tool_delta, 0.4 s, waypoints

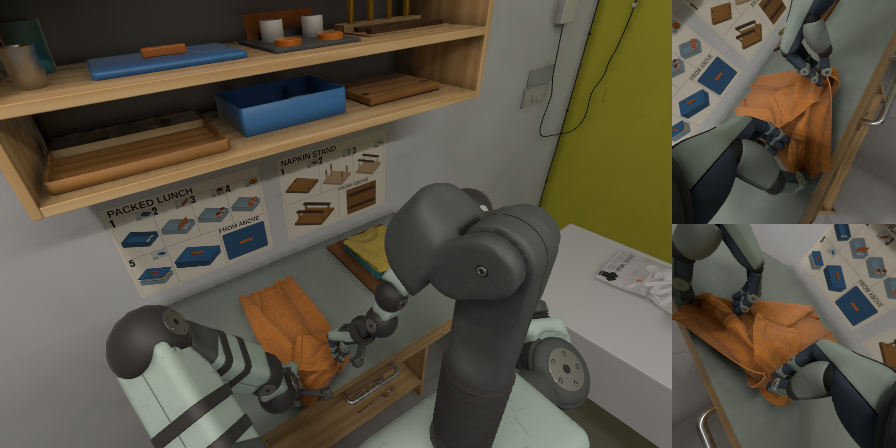R -37 779 575, -9 99 -6, -79 -4 61, 1, tips 13 31 106, 17 45 106, 4 45 105, -11 39 102. L -135 779 487, 8 100 6, 21 4 -98, 44, tips 13 -11 104, 18 -68 106, 4 -67 105, -11 -68 102. Base. Camera 800, -3 55 83, 100 6 0

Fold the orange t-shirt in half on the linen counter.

R500500500500500500499t501523491i500487495m500495498r500499499 L499504500500500500499t500500500i500500500m500500500r501499501
